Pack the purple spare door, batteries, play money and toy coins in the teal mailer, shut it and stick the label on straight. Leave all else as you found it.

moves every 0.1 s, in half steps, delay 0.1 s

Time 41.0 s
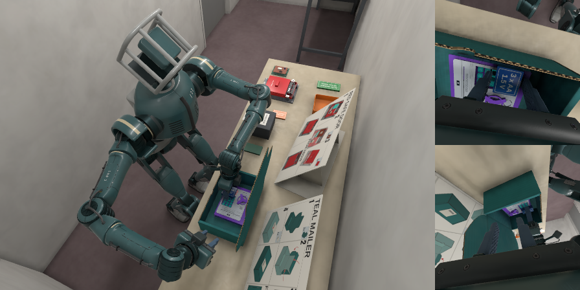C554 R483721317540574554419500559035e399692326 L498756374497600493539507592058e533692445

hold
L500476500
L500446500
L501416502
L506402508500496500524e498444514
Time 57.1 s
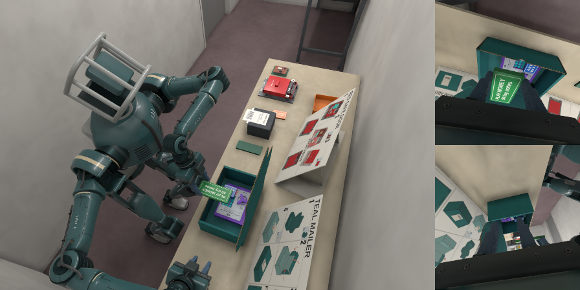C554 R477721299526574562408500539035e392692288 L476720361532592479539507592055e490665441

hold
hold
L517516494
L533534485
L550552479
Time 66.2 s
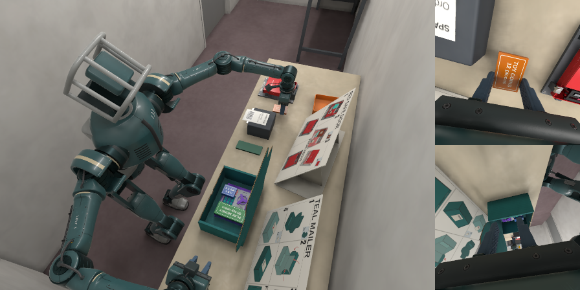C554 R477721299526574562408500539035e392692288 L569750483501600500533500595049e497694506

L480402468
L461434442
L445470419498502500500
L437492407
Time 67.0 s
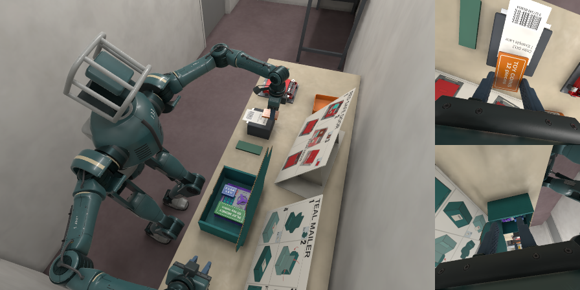C554 R477721299526574562408500539035e392692288 L550733455500600499534501594049e495685507

L437502405498502500500e512492472
L437502405498502500500e514492466
L436502403e514488459
L438502400497502503500
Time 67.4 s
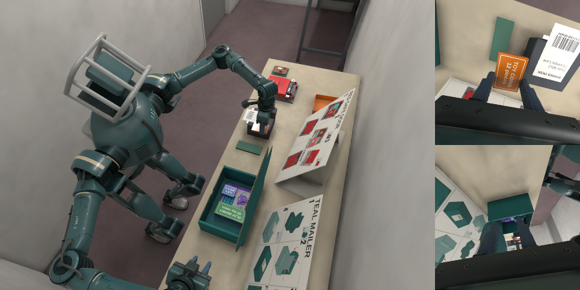C554 R477722299526574562408500539035e392692288 L536733435499600498535502594049e497683502

L444502401
L447502398
L453502394498502500500e516490424
L457502393e512488417
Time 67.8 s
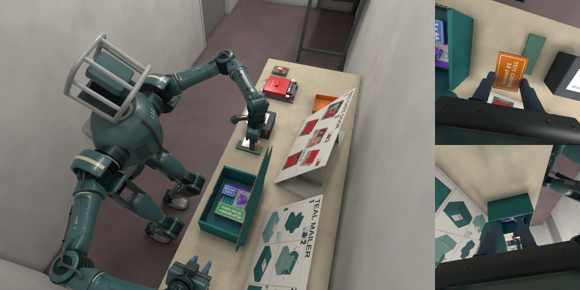C554 R477721299526574562408500539035e392692288 L525734414498600497536503593049e501681489

L461502394498502500500e509492411
L462502392496502501500e504496410
L464502391e499498405
L464502389498502500500e492500401
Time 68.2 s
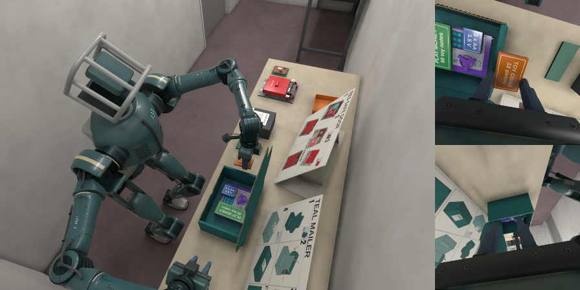C554 R477721299526574562408500539035e392692288 L515734389498600495537505593049e502679466

L462502392498502500500e485502401
L462502392e477504403
L463502394496502499500e473508400
L466502397e465510404
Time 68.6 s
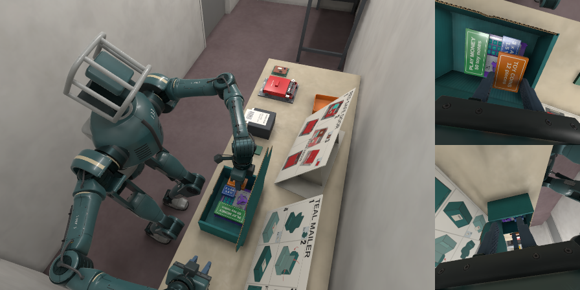C554 R477721299526574562408500539035e392692288 L509735369497600495538506592049e500680449

L470502406e461512411
L476500428498502500500e463508429
L483500451
L494500475
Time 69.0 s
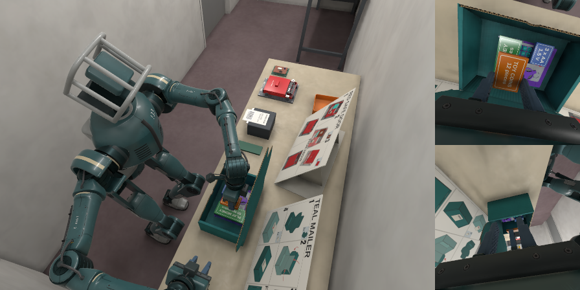C554 R477722299526574562408500539035e392692288 L502735352497600494539507592049e492682431

hold
hold
hold
L510516498500498500500
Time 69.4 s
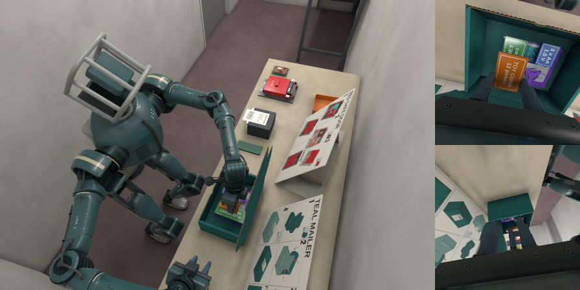C554 R477721299526574562408500539035e392692288 L502735350497600493539507592049e490683428

L519534493
L517550494500498500500
L507556496
L502550500
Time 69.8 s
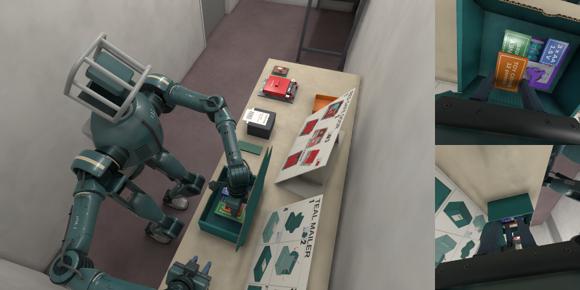C554 R477721299526574562408500539035e392692288 L505742349497600493538507592049e490686426

L500540500
L500532500
L500526500500500500513
L500516500
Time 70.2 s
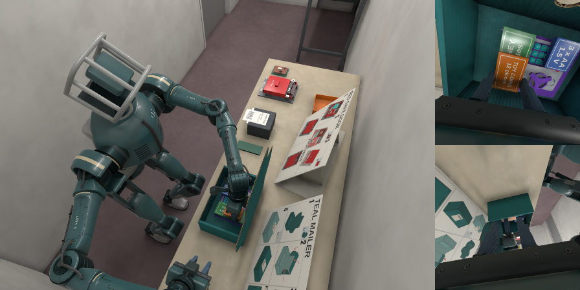C554 R477721299526574562408500539035e392692288 L505751349497600493538507592051e491692426

hold
hold
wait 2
R500498500 L500496500e500492498
R500488500e500488500 L500488500e500482500
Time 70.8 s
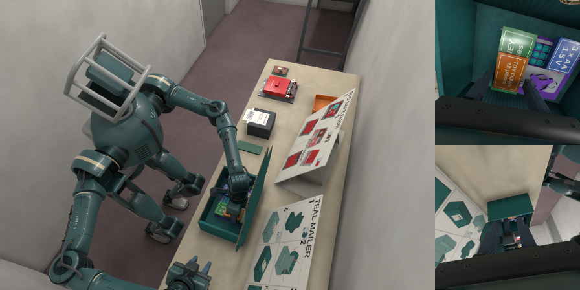C554 R477721299526574562408500539035e392692288 L505752349497600493538507592062e491692426

R500476500e500476500 L500476500e500472500
R500464500e500464500 L500464500e500462500
R500454500e500452500 L500452500e500452500
R500444500e500448500 L500442500e500446500
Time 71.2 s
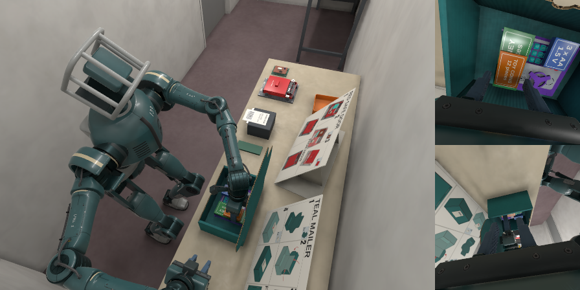C554 R477717299526574562408500539035e392688288 L505747349497600493538507592062e491687426

R500438500e502448501 L500440500e498446500
R500452500e500456500 L500454500e500456500
R500456500e500458500 L500456500e500458500
R500458500e500456500 L498456500e500456500
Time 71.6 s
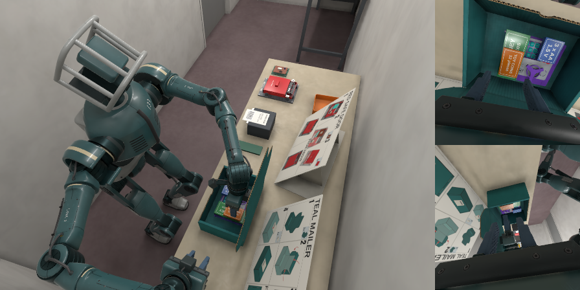C554 R477705299526574562408500539035e393678288 L505736349497600493538507592062e491676426

R500460500e500460500 L500460500e500460500
R500462500e500462500 L500464500e500462500
R500460500e500460500 L500460500e500460500
R500462500e500460500 L500462500e500462500
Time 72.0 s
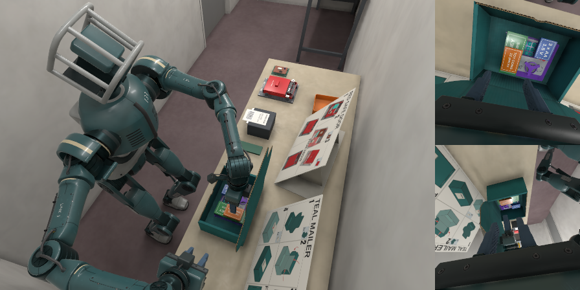C554 R477696299526574562408500539035e393667288 L505726349497600493538507592062e491666426

R500462500e500460500 L500462500e500462500
R500460500e500460500 L500460500e500460500
R500462500e500462500 L500462500e500462500
R500462500e500464500 L500464500e500462500
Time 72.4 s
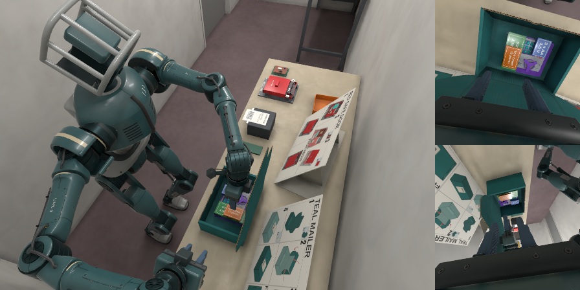C554 R477689299526574562408500539035e393661288 L505719349497600493538507592062e491660426

R500462500e500460500 L500462500e500460500
R500468500e498462500 L500468500e500464500
R500478500e498470499 L500478500e500472500
hold
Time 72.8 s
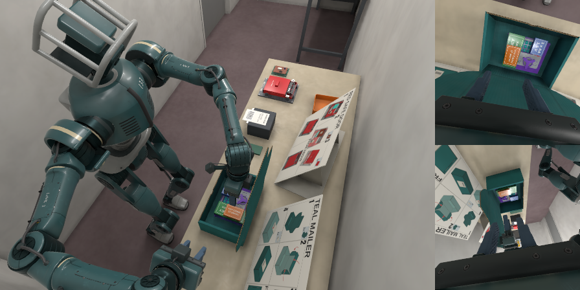C554 R477681299526574562408500539035e393653288 L505712349497600493538507592062e491652426

hold
hold
hold
hold
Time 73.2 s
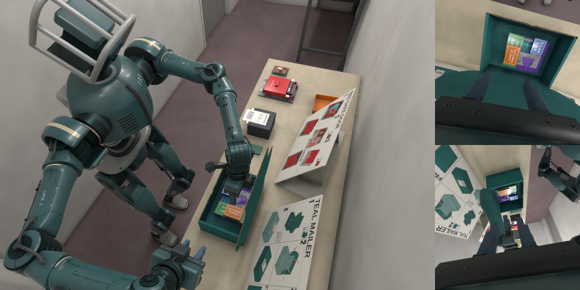C554 R477680299526574562408500539035e392651288 L505711349497600493538507592062e491650426

R513512503 L502494510500506498473
R528528505 L505488519498516499500
R545546507 L510482532496526499500
R558558508 L514480540496532499500
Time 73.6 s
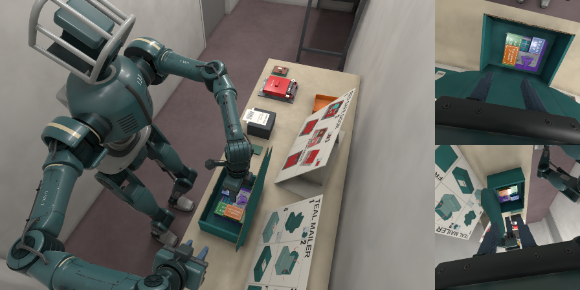C554 R480683299526574562408500539035e395652288 L505709350498600493543508590050e492649428

R565566511 L515478542495536497500
R565566511500498500500 L513478542495538497500
R560560508e565518521 L513476542493538498500
R551552508e557514521 L513476544493536498500
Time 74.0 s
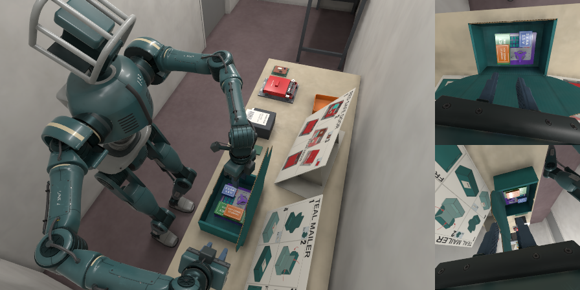C554 R492696301526574562408500538035e407656291 L508705359497599490564510576035e498647439

R539540507 L513478544495536497500
R528530503 L513480544495538497500
R515514500 L515480542495538497500
L519482541495536497500e509492543
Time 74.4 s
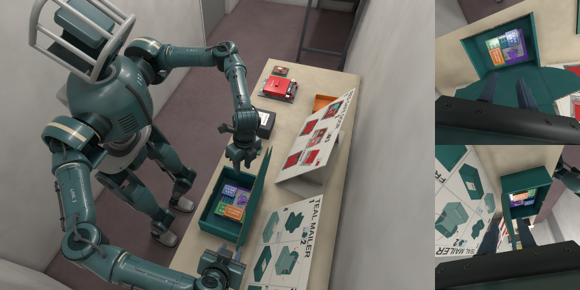C554 R501704302525574562407500538035e417659295 L511701368496599486582511556035e502646450

L522486540495536497500
R500498500 L528488536495536497500
L534494535495536495500
L539498533495536495500
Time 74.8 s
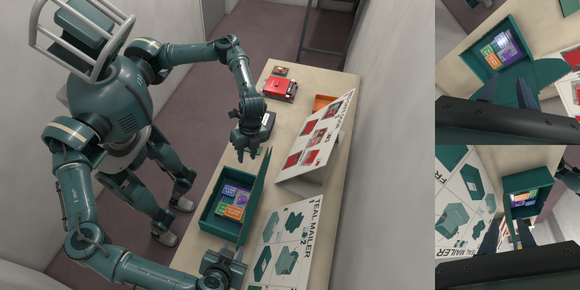C554 R501705302526574562408500538035e417659295 L516697377494598483595511529035e504646461

L541502533494536493500
L543502530492536494500
L543502530492536494500
L543502530492536494500
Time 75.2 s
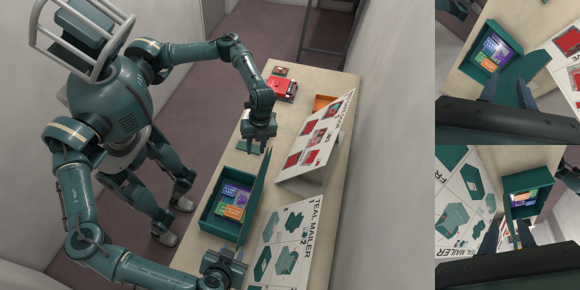C554 R501705302526574562408500538035e418659295 L523697383493598481599508506035e504648465

L543502532494536493500e502506518
L543502530494536493500e501502514
L540502529495534495500
L535502526495530495500
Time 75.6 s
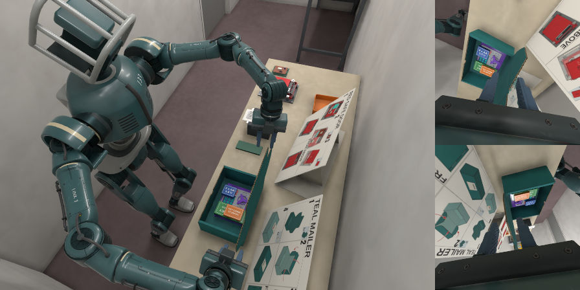C554 R501705302526574562408500538035e417659295 L534698390492597477597503477035e505650470

L528502520495524495500
L520502514497516497500
L510502508500508498500
hold
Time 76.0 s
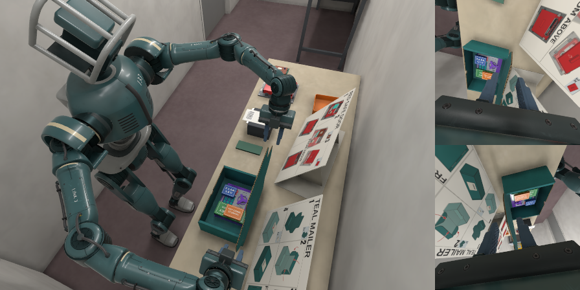C554 R501705302526574562408500538035e417659295 L539698394490597476593500462035e505651471

hold
hold
hold
R506512509 L499516496
R511526518 L498532492
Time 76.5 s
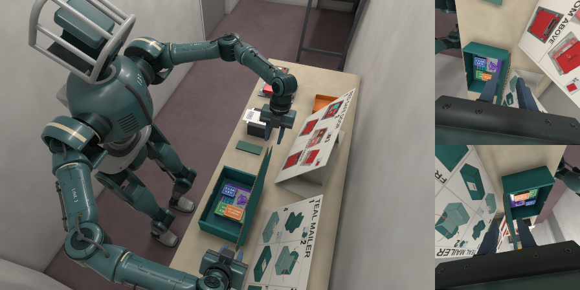C554 R502705302526574562408500538035e418659295 L539698394490597476592500462035e505651471

R514536523 L495546489
R514536523500502500500 L495546489498500500500
R514532521 L496542491
R511524518 L499534494
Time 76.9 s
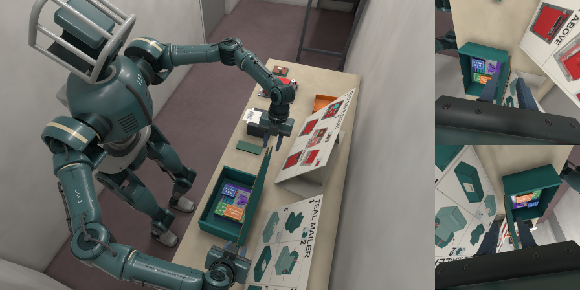C554 R504712307526574562408500539035e419662296 L538707392490596476592500462035e505655470

R507514511 L499520496
hold
hold
R500500498500500500465 L500500500500500500465
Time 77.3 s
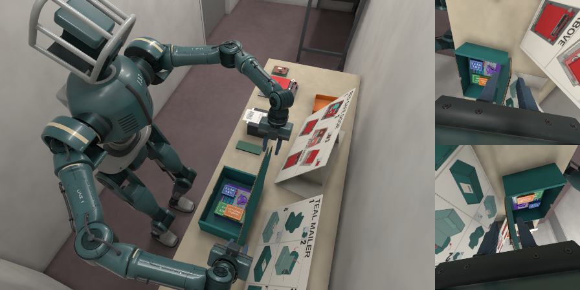C554 R506715309526574562408500539035e420664297 L538711391490596475592500462035e505658470

L500500500
R500500500
hold
hold
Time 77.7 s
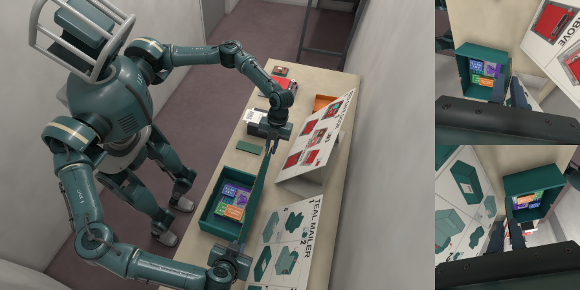C554 R506715309526574562408500539009e420664297 L538711391490596475592500462008e505658470

hold
hold
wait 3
R496500501500510500500 L497500503500492500500
R491500504500520500500 L491500504500480500500
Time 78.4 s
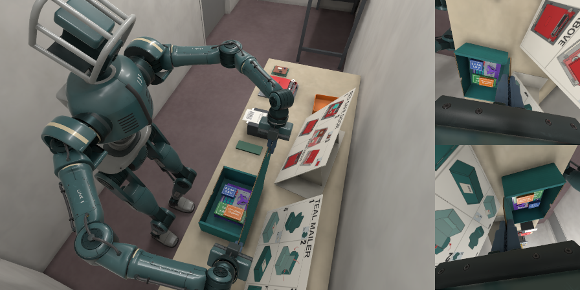C554 R505715309526574562408500539002e420664297 L538711391490596475592500462002e505658470

R485500508500530500500e439486472 L484500504500470500500e502488524
R482500511500536500500e435482473 L483500504500464502500
R483500513500540500500 L482500502500460502500
R483500513500540500500 L482500502500460502500
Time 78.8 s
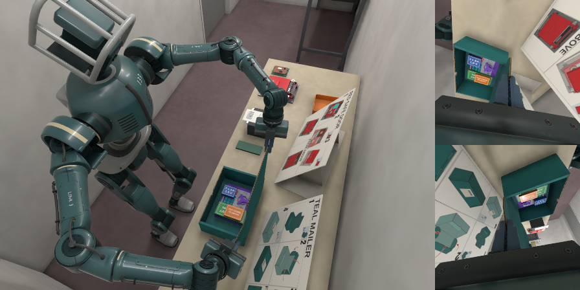C554 R503715310538574555417500556002e409662292 L535711392495596474598500480002e505656474

R485500514500540500500 L482498501500460502500
R487500514500540500500 L481498499500458502500
R487500516500540500500 L481498499500458502500
R487500516500540500500 L481498497500460502500
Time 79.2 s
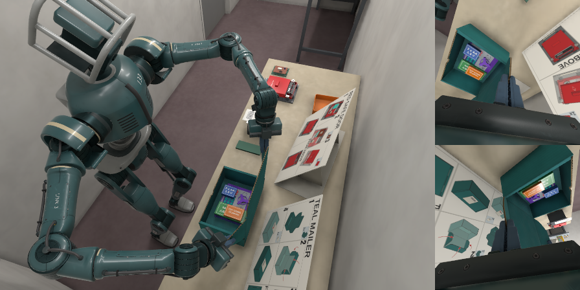C554 R500715313552574542437500578002e398659288 L531711392503596473600500509002e505655478

R490500517500540500500e481474499 L483498496500460502500
R492500517500540500500 L482500494500458502500e499486496
R492500518500540500500 L482500492500458502500
R492500518500540500500 L482498492500458502500
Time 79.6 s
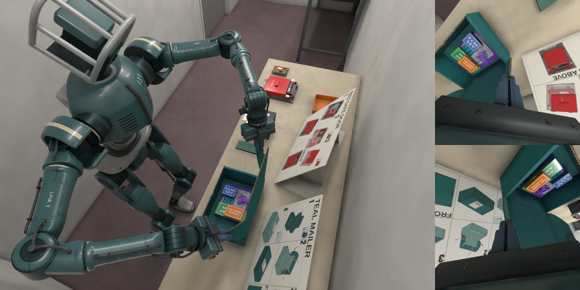C554 R498715317562574526461500592002e393654288 L527711391510596475593500537002e505653478

R495500520500540502500 L483500492500460502500
R497500519500540502500 L485500489501460504500
R499500519500540500500 L484498487500458502500
R501500518500540498500 L484500487500458502500
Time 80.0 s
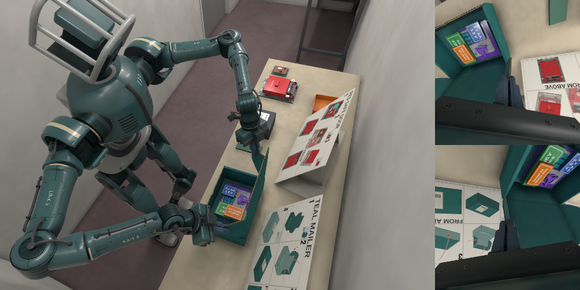C554 R496715321566574508489500599002e394653288 L524711389516596479579500561002e505651475

R501500518500542498500 L484500487500460500500
R501502520499540496500 L485502489498460499500e498486478
R497506519496540491500 L481504490494460493500
R491508521494538485500e544518512 L475508492493462489500e500494492
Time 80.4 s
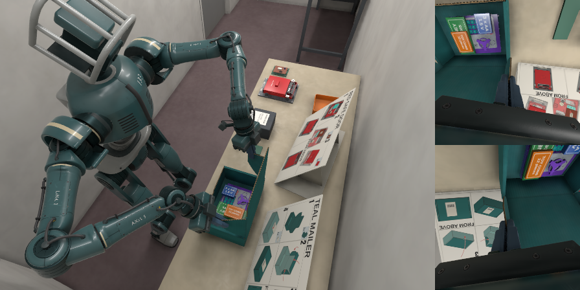C554 R496715325567574488517500599002e401655289 L521711386523596484558500581002e505649470

R487512522493534479500e545524513 L472512495490464484500e499496490
R487516522494532475500 L472514497487468481500e499498488
R486520520493530473500 L471518499484472477500
R484522518492526469500 L469522502482474476500
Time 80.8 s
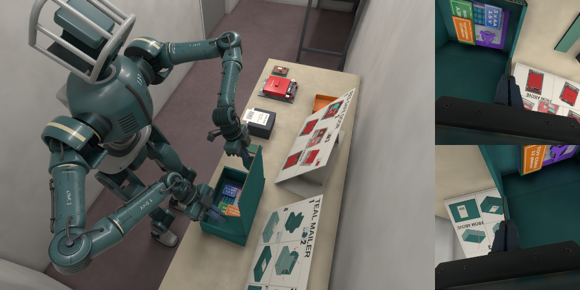C554 R494717330571563469540499592002e410660292 L516713385538591485537500593002e504648467

R481526515492520467500 L470528505483480473500
R478528512489514466500 L469530508482486469500
R480532509487508464500e517556518 L472534511483492467500
R479536507485504465500e516554521 L472538513483496465500
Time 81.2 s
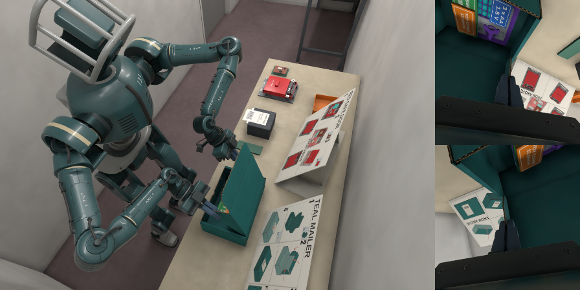C554 R491722334579543456552493585002e416672296 L510718385558579480525506597002e505651463

R481538505485502465500e508562523 L476542512483498465500
R483538504485502467500e493574522 L478542512485498467500
R488532503488502470500e483572521 L482536511486498470500
R492524500490502478500e480558519 L485530508488500478500
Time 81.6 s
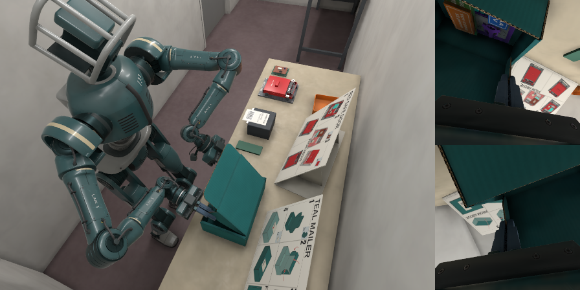C554 R486730336587513452549489586002e416689301 L504727387578556472526511596002e503662454

R496514499495504487500e488534511 L493518504493500487500
hold
L499502502
hold
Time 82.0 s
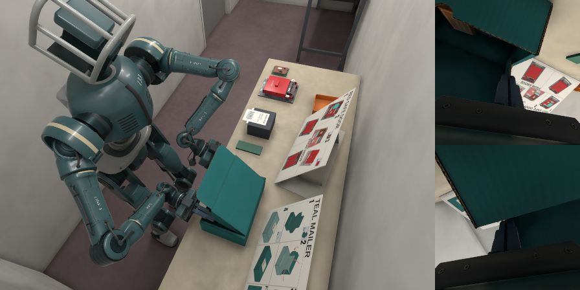C554 R486733336587504451549487586002e415693302 L503729388582549470527512595002e503665452

L499502502498498500520
hold
L499502502500500500500
hold
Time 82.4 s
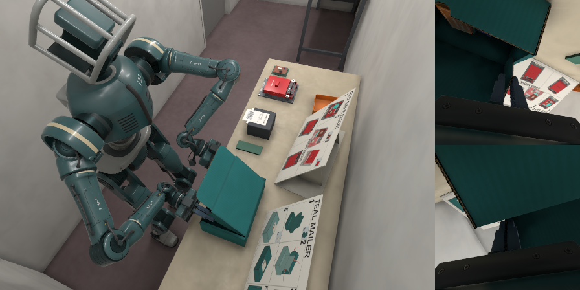C554 R486733336587505451550487586002e415693302 L503730388582549471527513596021e503665452

hold
hold
L496498501
L479488507
L463476516
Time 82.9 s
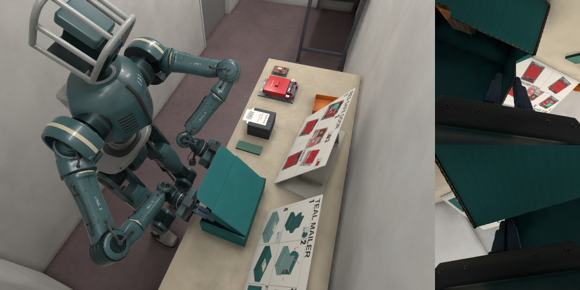C554 R486733336587505451549487586002e415693302 L502729388582549470527513595022e503665452

L458462529507506504500e502478508
L467454541515510509500e509452527
L492452549522516513500
R500500500 L512456548528520514500
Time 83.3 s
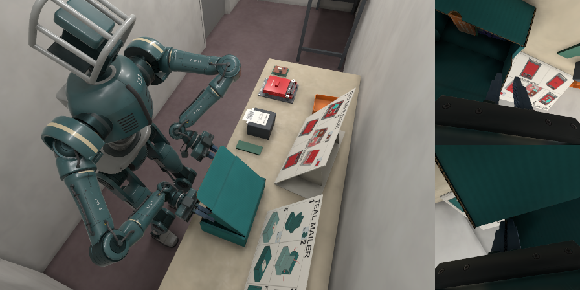C554 R486733336587505451549488586002e415693302 L495722394579553470530509595022e504661454

L520456548531520515500
L521458544529522515500
L519458526526524514500e484428576
L517458508528526512500
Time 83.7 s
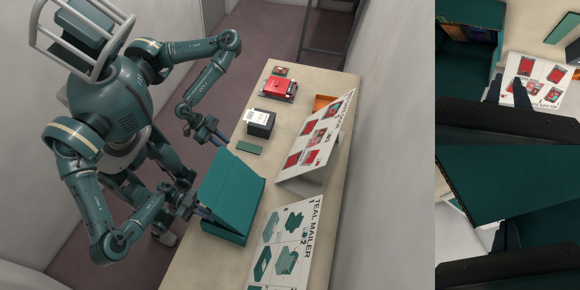C554 R486733336587505451549487586002e415693302 L499712405567568471546492588022e503642476

L515456494527526510500
L517456487527526510500
R500500500500500498500 L517456487527528510500
L517456485527528508500
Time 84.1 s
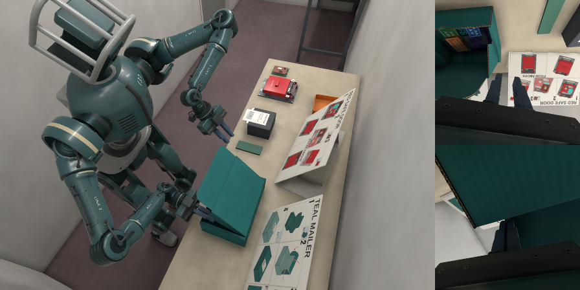C554 R486733336587505451549488586002e415693302 L502705404558577473561481577022e500633481

L515456486525528508500
L515458484525528508500
L514462482525530508500
L510470475525532508500
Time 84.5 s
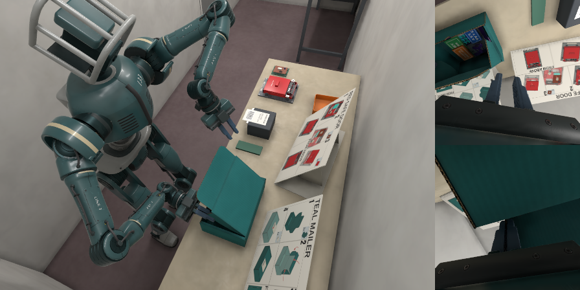C554 R486733336587505451549487586002e414693302 L505696401548585478576473559022e497626483

L501482465522534507500e497484464
L496492453520534507500
L493498448518534506500
L491500447516534506500
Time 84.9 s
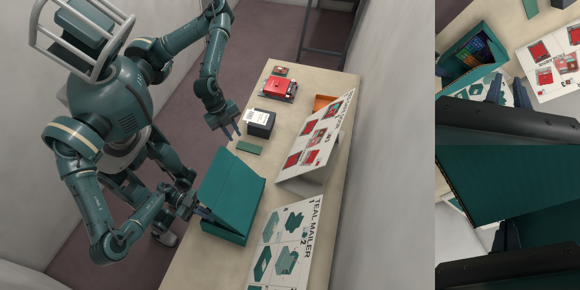C554 R486733336587505451549487586002e414693302 L506691394538590482589469535022e497623476

L491500449516536506500
L491500449516536506515
L491502447516534506500
L491502447516534506529
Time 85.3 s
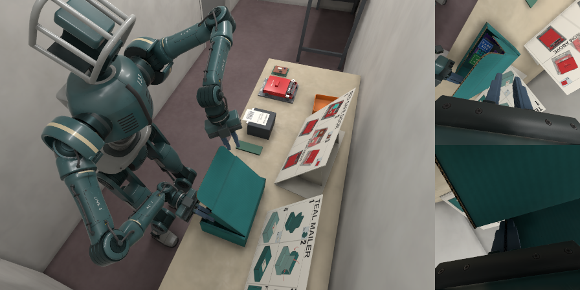C554 R486733336587505451549487586002e414693302 L504691382529595485596472505027e498626462

L490504443516536506500e492508434
L484506438516536506525
L473516426514532505500
L462524417509528504521
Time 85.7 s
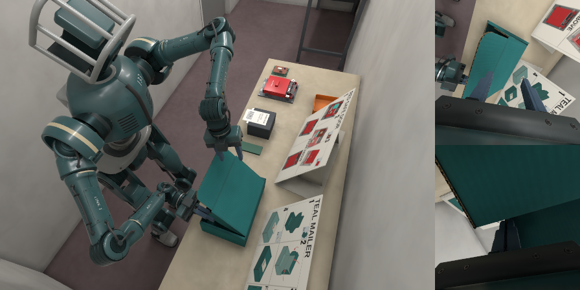C554 R486733336587505451549487586002e414693302 L502692371522597490595477481059e496628451

L464526422507522502500
L469524442504516501500
L465532476502510501500e488512470
L460544504501504504500e500510494
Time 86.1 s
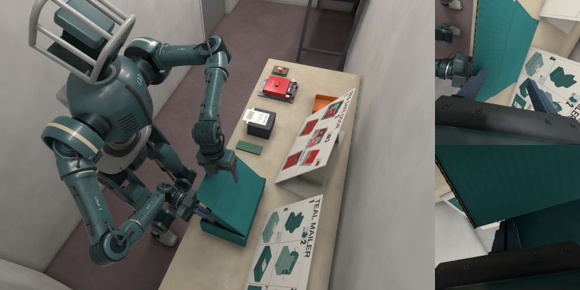C554 R486733336587505451549488586002e415693302 L494697356518598493591481464080e492634434

L464552513e506514500
L474558511501500504500e505520497
L485562506e504526493
L495562503501500504500
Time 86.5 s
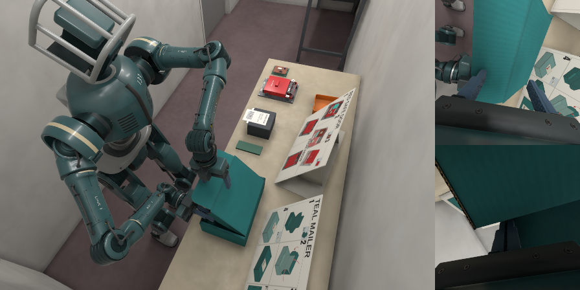C554 R485733336587503451549487586002e415693303 L488706357516598493591483462079e492636433

L508560498
L519556493
L524546490
L525534492
